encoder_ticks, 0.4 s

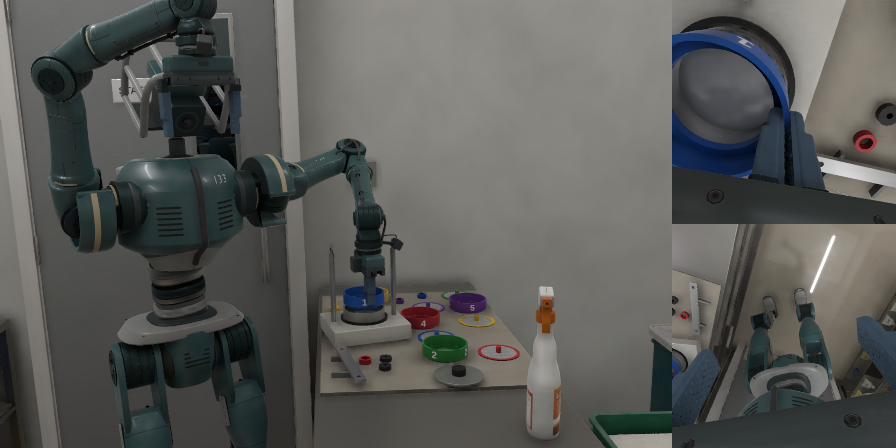R joints 156 9 -129 63 -24 106 -140, 409 -84 572, 0 0 -100, 0 -100 0, 110. L joints 56 113 -83 140 79 -64 102, 210 405 120, 1 0 -100, 95 -31 1, 3. Torso joints 490. Base. Camera 1465 -500 601, -83 53 -18, 55 84 -3
3826,2145,579,2766,1770,3255,456,110,2688,3335,1102,3637,2947,1318,3205,3,490,0,0,2048

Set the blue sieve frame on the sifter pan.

3826,2145,579,2766,1770,3255,456,110,2685,3328,1102,3634,2944,1313,3210,0,490,0,0,2048
